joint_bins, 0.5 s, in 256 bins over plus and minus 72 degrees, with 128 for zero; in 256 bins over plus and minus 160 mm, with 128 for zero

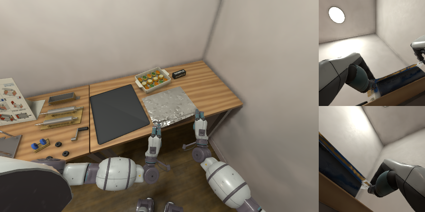R joints 8 31 -38 96 -120 -53 136, 600 -161 857, 98 4 -18, 18 5 98, 0, tips 21 49 154, 25 66 156, 9 56 80. L joints 27 36 -84 103 -98 -93 114, 464 72 852, 98 5 -18, -18 -4 -98, 0, tips 19 -47 154, 26 -64 155, 9 -56 79. Torso joints 548. Base. Head 9 53. Camera 128 11 1519, 59 9 -80, 15 -99 0

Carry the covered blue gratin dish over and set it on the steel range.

128 128 128 128 128 128 128 18 127 112 130 126 144 130 128 128 136 128 128 128 128 128 128 128 18 128 143 129 126 112 130 128 129 136 128 128 128 128 128 128
